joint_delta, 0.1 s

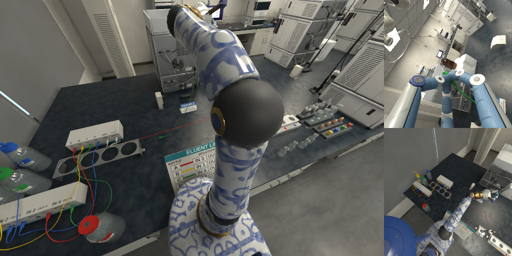R joints -8 4 -9 83 -77 44 -102, 619 -175 696, 72 -68 -11, -9 6 -99, 1, tips 0 -4 139, 11 2 143, -10 2 143. Torso joints 575. Base. Camera 13 124 796, 62 -23 -75, -35 -94 0

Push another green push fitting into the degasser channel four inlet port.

R485475515493514533469518t500514491i471487475m529487475 B500500500
